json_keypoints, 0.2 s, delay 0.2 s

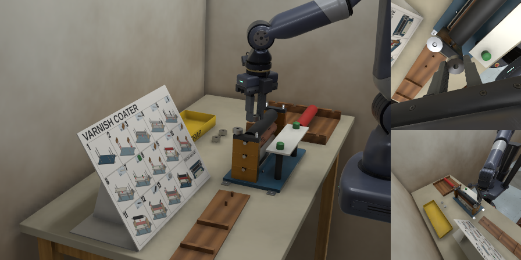R 417 138 202, 1 1 -100, -52 -85 -1, 27. Base. Camera 14 1480 705, 37 -85 -37, -92 -40 2
{"arm": {"points": [416.5, 136.7, 322.4, 429.7, 157.6, 202.6, 405.3, 117.5, 202.1]}, "base": [0.0, 0.0, 0.000]}

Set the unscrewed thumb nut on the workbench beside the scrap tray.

{"arm": {"points": [496.3, 68.5, 329.8, 507.0, 71.3, 209.9, 487.6, 66.4, 209.7]}, "base": [-0.1, 0.2, 0.000]}
